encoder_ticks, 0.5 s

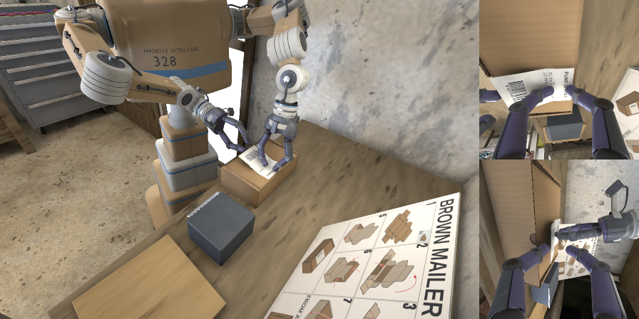R joints 86 -2 -117 110 -15 -88 128, 446 56 954, 90 34 -26, 25 9 96, 26, tips 0 -24 147, 0 19 147. L joints 108 1 -120 56 -57 28 -7, 541 92 933, 15 -21 -97, 93 35 7, 18, tips 0 19 146, 0 -16 146. Torso joints 473. Base. Camera 900 -242 1357, -64 41 -65, 49 87 7
3024,2030,718,3295,1878,1041,3508,26,0,-24,147,0,19,147,3277,2065,682,2690,1400,2370,1969,18,0,19,146,0,-16,146,473,0,0,2048

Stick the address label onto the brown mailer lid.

3104,2172,686,3490,1872,1006,3537,19,0,-18,146,0,17,146,3267,2066,682,2698,1403,2358,1973,0,0,5,140,0,3,138,472,0,0,2048
